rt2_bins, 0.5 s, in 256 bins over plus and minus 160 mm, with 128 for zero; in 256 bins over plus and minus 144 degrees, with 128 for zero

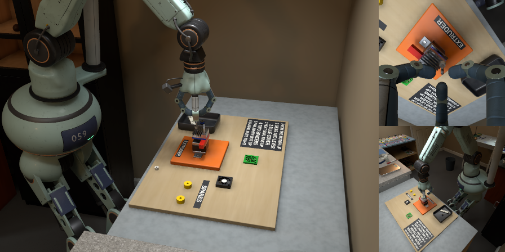R 437 144 135, 1 0 -100, -62 79 -1, 22, tips 0 -19 132, 17 10 133, -16 9 132. Base. Camera 1110 -698 717, -56 67 -49, 78 63 -3

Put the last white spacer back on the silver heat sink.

0 116 75 133 128 128 118 215 128 128 128 128 128 128 128 128 128 128 128 128
